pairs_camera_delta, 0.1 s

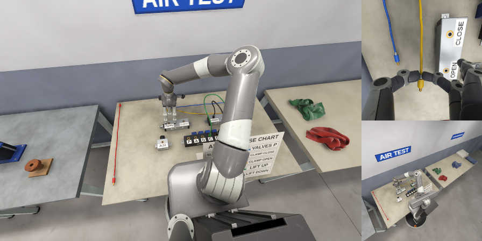R -76 -72 944, -1 54 84, 5 84 -54, 1, tips 0 -15 158, 30 94 176, 0 9 160, -30 94 177. Base. Camera 849, 0 -54 -84

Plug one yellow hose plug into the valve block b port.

position x=+46 y=+10 z=-17 rotation rx=-0.3 ry=+2.0 rz=+2.1 grip=-1 thumb thumb_x=+0 thumb_y=+7 thumb_z=-4 index index_x=+0 index_y=-1 index_z=+0 middle middle_x=+0 middle_y=-10 middle_z=-6 ring ring_x=+0 ring_y=+0 ring_z=+0 | base forward=+0 left=+0 turn_left=+0.0
